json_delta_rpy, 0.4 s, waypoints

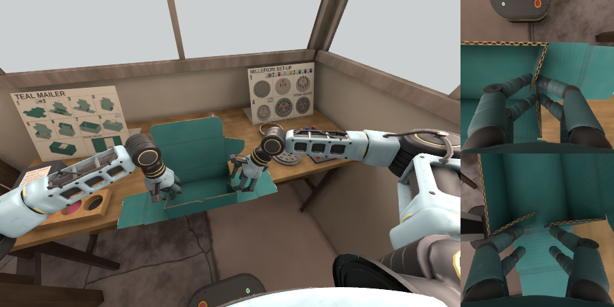R 430 -136 856, 7 43 -90, 99 -15 0, 38, tips 19 -28 131, 19 26 131, -19 28 131, -19 -28 131. L 448 117 856, 0 0 -100, 2 100 0, 0, tips 18 0 126, 19 -13 128, -19 -5 126, -19 7 129. Base. Camera 127 -23 1351, 67 -18 -72, -26 -97 0

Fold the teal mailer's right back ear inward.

{"right": {"position": {"x": 14.4, "y": 29.3, "z": 6.4}, "rotation": {"roll": -19.5, "pitch": 2.9, "yaw": 6.8}, "grip": 0.35, "thumb": {"thumb_x": 0.1, "thumb_y": 0.2, "thumb_z": -0.8}, "index": {"index_x": 0.0, "index_y": 0.7, "index_z": 0.0}, "middle": {"middle_x": 0.0, "middle_y": -0.2, "middle_z": -0.1}, "ring": {"ring_x": 0.0, "ring_y": 0.0, "ring_z": -0.1}}, "left": {"position": {"x": 1.7, "y": 1.9, "z": -9.7}, "rotation": {"roll": 0.1, "pitch": 0.3, "yaw": 0.0}, "thumb": {"thumb_x": 0.6, "thumb_y": -12.7, "thumb_z": -7.4}, "index": {"index_x": 0.0, "index_y": 27.2, "index_z": -15.5}, "middle": {"middle_x": 0.0, "middle_y": 22.2, "middle_z": -14.1}, "ring": {"ring_x": 0.0, "ring_y": -27.7, "ring_z": -19.0}}, "base": {"forward": -0.1, "left": 0.1, "turn_left": 0.0}}
